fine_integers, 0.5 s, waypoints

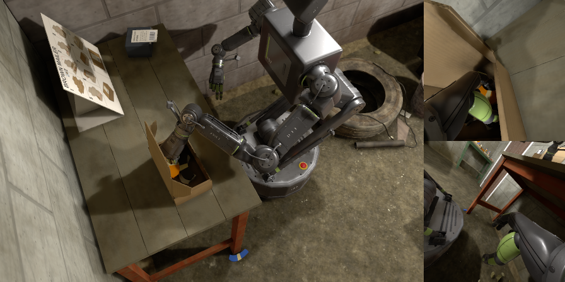R 202 -297 498, 19 32 -93, 45 81 37, 70, tips 15 4 124, 24 89 125, 6 89 126, -10 40 66, -21 39 59. L 599 113 819, 0 1 -100, -96 -29 0, 56, tips 15 -12 124, 24 -80 125, 7 -85 125, -10 -40 66, -22 -39 60. Base. Camera 685 728 1995, -19 -45 -87, -91 42 -2
20247,-29691,49762,7547,28939,5539,6998,1524,429,12443,2399,8930,12542,600,8924,12570,-992,4042,6570,-2134,3933,5921,59945,11270,81859,-25183,18655,61,5593,1532,-1166,12428,2366,-8048,12524,661,-8470,12514,-978,-3992,6576,-2152,-3866,5984,0,0,0

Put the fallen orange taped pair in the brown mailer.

20246,-29697,49759,7548,28943,5533,6954,1540,479,12452,2403,8926,12544,594,8882,12525,-997,4041,6534,-2084,3939,5853,60249,11584,81869,-24614,19495,118,3989,1534,-1927,12429,2365,-7079,12527,663,-7529,12521,-979,-3988,6515,-2114,-3871,5924,8,-12,-1
